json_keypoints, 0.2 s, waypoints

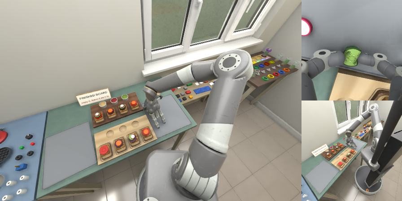R 465 169 15, -2 -2 -100, -76 -65 3, 20, tips 0 -23 157, 30 108 169, 0 20 160, -30 111 168. Base. Camera 15 159 777, 61 2 -79, 4 -100 0
{"arm": {"points": [468.0, 170.9, 134.6, 480.5, 181.9, 14.1, 450.0, 155.5, 15.3], "thumb": [0.0, -23.4, 157.2], "index": [30.3, 108.3, 169.3], "middle": [0.0, 20.3, 160.2], "ring": [-30.3, 111.1, 168.1]}, "base": [0.0, 0.0, 0.000]}

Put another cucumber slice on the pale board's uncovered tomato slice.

{"arm": {"points": [468.0, 170.9, 137.5, 479.7, 181.2, 17.0, 450.9, 156.3, 18.1], "thumb": [0.0, -22.4, 157.4], "index": [30.3, 116.3, 164.3], "middle": [0.0, 18.5, 159.3], "ring": [-30.3, 120.1, 161.1]}}
